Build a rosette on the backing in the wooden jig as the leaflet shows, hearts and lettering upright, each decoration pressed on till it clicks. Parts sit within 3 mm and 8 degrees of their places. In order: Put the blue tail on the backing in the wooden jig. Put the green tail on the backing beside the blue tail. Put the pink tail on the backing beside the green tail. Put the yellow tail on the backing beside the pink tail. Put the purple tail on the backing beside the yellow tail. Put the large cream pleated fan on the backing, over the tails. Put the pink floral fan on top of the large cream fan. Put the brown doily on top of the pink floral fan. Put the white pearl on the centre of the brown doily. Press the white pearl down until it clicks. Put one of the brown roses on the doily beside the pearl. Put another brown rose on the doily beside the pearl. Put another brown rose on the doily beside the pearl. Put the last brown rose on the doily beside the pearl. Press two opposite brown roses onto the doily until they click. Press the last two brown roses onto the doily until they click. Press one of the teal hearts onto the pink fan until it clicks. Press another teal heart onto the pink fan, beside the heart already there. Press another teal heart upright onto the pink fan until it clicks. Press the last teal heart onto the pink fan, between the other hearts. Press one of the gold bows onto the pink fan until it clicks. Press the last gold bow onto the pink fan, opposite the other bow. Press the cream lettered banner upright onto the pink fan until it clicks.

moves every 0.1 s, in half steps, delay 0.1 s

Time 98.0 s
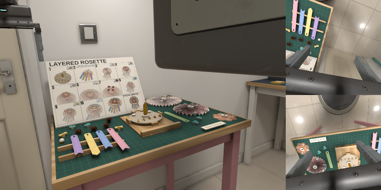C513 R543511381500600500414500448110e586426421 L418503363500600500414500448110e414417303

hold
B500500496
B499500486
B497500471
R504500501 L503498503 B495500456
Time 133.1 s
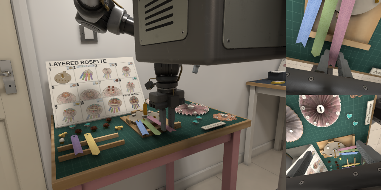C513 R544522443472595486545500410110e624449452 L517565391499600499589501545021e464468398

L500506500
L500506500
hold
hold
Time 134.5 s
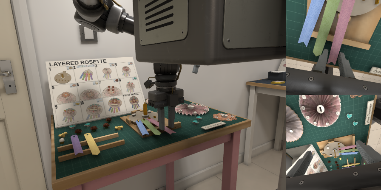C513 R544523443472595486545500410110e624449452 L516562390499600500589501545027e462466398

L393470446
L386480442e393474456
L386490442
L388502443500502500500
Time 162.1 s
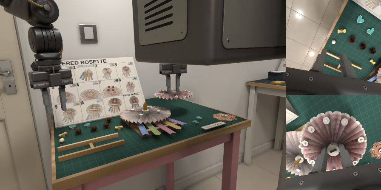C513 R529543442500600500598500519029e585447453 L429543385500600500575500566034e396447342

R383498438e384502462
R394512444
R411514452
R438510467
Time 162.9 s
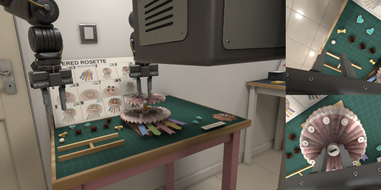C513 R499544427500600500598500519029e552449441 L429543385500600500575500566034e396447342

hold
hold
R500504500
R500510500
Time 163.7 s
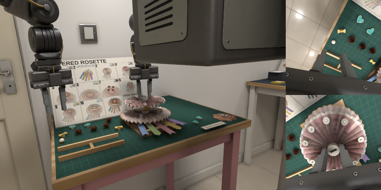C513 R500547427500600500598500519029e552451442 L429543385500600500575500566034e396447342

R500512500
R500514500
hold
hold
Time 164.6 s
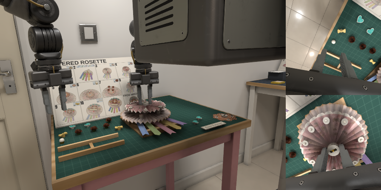C513 R499553427500600499598500520029e552456441 L429543385500600500575500566034e396447342

R502506500502500500509
hold
hold
R500500500
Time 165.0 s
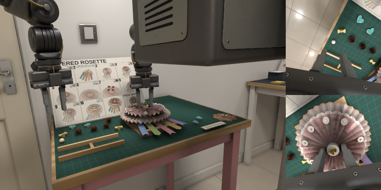C513 R500555427500600500598500520038e551457441 L429543385500600500575500566034e396447342

hold
hold
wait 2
R500482500
R504462501
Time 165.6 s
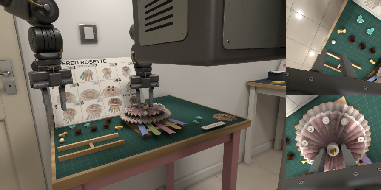C513 R500555427500600500598500520038e551457441 L429543385500600500575500566034e396447342

R527442500500494500500
R556440499500488500500e552446524
R592464503500482500500e574462534
R616500503498476500500e591486540
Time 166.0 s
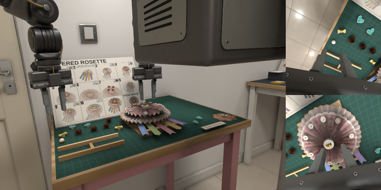C513 R504545427500600501597500523038e557449444 L428543385500600500575500566034e396447342

R631524504498472500500
R629528504498472500500
R627530501500474498500
R625528501500474498500
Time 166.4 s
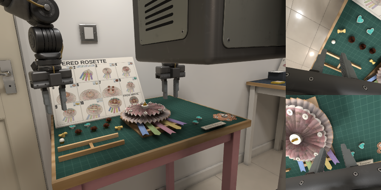C513 R529547427499600500591501541038e577449452 L429543385500600500575500566034e396447342

R628530499500474500500e607520515
R627530501498474500500e613520508
R625528501498474500500e621524502
R623528502500474500500e625526494
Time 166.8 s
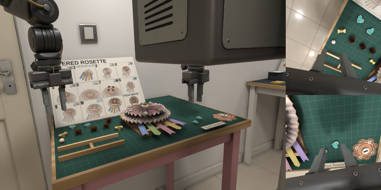C513 R555553427500600500582500557038e599453455 L429543385500600500575500566034e396447342

R609524501500478500500e614520488
R593522499500480500500e607526482
R564514501500486500500e585530481 Le500502500
R543508502500490498500e559526485
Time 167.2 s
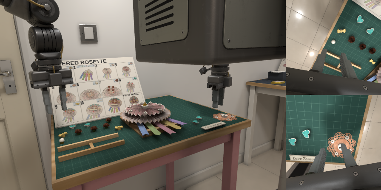C513 R577559427499600500572501569038e623458453 L429543385500600500575500566034e396447342

R520504503e526512494
Re504502499
hold
hold
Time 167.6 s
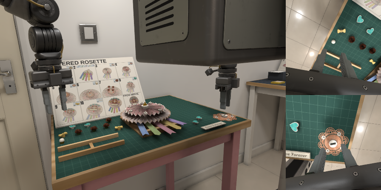C513 R583560428500600500569500573038e631461450 L429543385500600500575500566034e396447342

hold
R500516498
R500534498
R500544498
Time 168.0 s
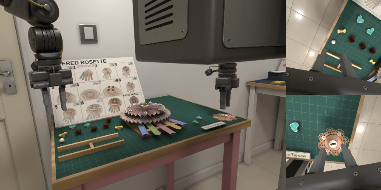C513 R583561428500600500569500572038e630462450 L429543385500600500575500566034e396447342

R500544500
R500532500
R500516500
hold
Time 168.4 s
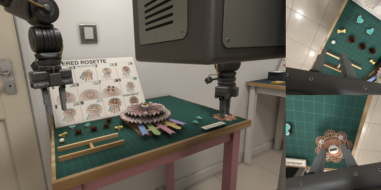C513 R583569427500600500569500572038e630468450 L429543385500600500575500566034e396447342

hold
R500500500500500502475
hold
hold
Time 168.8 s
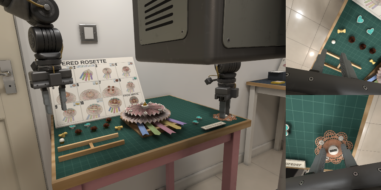C513 R583570427500600500569500572038e630469450 L429543385500600500575500566034e396447342

hold
hold
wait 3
R488484499500502500500
R469468499500504500500
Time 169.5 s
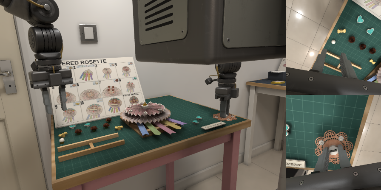C513 R583570427499600500569501572023e631469450 L429543385500600500575500566034e396447342

R433454499500508498500
R400448497500512498500e384460528
R379444498500514498500e363450523
R371444498500516500500 L498500500
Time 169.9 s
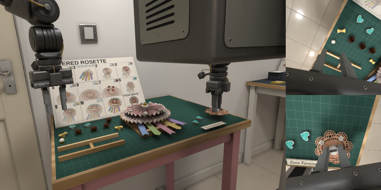C513 R571562427500600500573500569023e617463454 L429543385499600500575500566034e396447342

R369446500500516500500
R369452498500516500500
R365460499500516500500
R361470498500516502500e381478474
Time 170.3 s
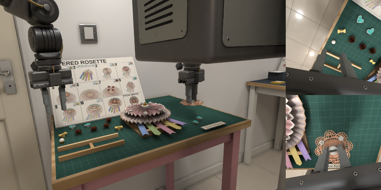C513 R544551427500600500580500560023e591454455 L429543385500600500575500566034e396447342

R361478498500516502500
R363482499500516500500
R377484498502514500500
R396490498502512500500
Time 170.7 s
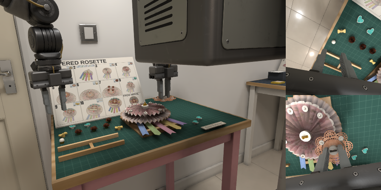C513 R516546427500600499586500550023e567451449 L429543385500600500575500566034e396447342

R430504500501508502500
R461514501500506502500
R485512501
hold
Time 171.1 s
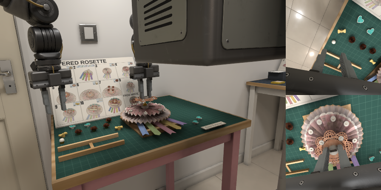C513 R500546427500600500590500545023e553453442 L428543385500600500575500566034e396447342

R502500500
hold
hold
R500508500
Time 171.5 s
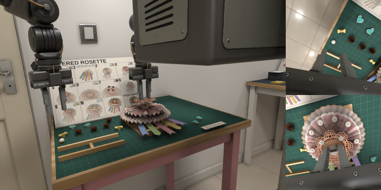C513 R499546427500600500590500544023e553453442 L429543385500600500575500566034e396447342

R500514502
R500516500
R500512500
R500512500
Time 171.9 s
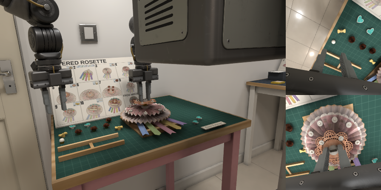C513 R499549427500600500590500544023e553455442 L429543385500600500575500566034e396447342

R502512500
R502512500
R500512500
R500510500
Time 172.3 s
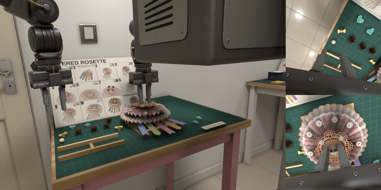C513 R499551427500600500590500544023e553457442 L429543385500600500575500566034e396447342

R500508500
hold
hold
R500500500500500500510
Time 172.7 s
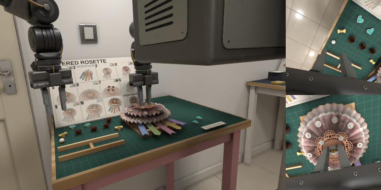C513 R499553427500600500590500544023e552458442 L429543385500600500575500566034e396447342

hold
hold
hold
R500498498 L500502500
R502482499 L500518500
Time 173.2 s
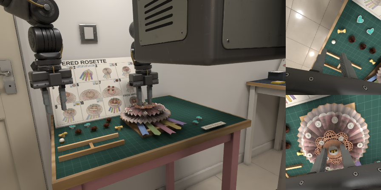C513 R499553427500600500590500544033e552458442 L429543385500600500575500566034e396447342

R510466500502508500500 L500538500e504518511
R542462504502534500500e533460516 L500562498
R577470504500560500505e561458529 L500574498
R602480503498578500500e583476538 L502564500500498500500
